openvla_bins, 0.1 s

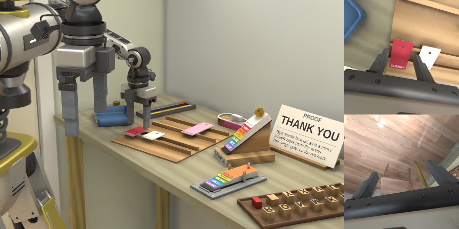R -138 3 865, -1 95 32, 23 -31 92, 110. L -106 25 1691, -1 95 32, 77 21 -60, 56. Base. Camera 608, 1 -95 -32

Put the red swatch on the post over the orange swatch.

128 128 128 128 128 128 255 127 133 129 128 126 127 113 128 128 128
